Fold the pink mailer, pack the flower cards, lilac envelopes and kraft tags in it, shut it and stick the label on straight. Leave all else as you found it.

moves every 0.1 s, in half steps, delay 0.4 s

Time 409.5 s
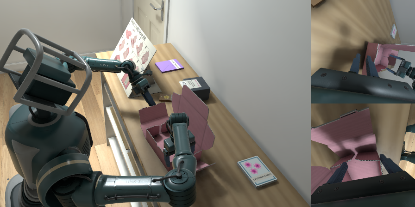C538 R533732454511599506411512456097e523670376 L507731532556568453532430436019e402693564

L500500500
L502498497499500502511
L510488490498508511500
L515476479495516521527
L519464469499514519500
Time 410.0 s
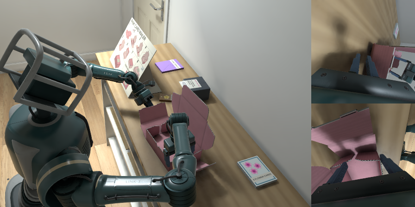C538 R533732454511599506411512456097e523670376 L509738529557566451531428438019e404695564

L522456461502506511540
L525460454504502505538e539474496
L529470447502500501536e539484493
L531484444495500497500e536500491
L532494442491500496517e534506489
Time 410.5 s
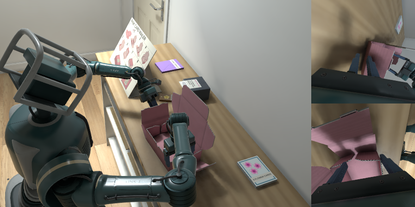C538 R533732454511599505411512456097e523670376 L513731522544572446534431436031e414693563

L530502446498500499500
L525504454508500503497
L516506470518500510500
L508510488526500515500
L505510496532500517500
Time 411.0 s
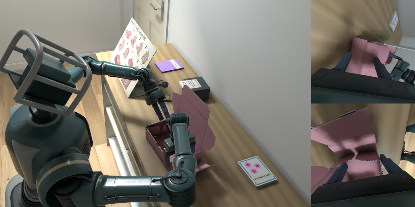C538 R533732454511599505411512456097e523671376 L521726508545571445533430437066e425691560

L504510498532500517496
L504510498532500517500
L503512499532500517497
L502514501532500517500
L502518501532500517490
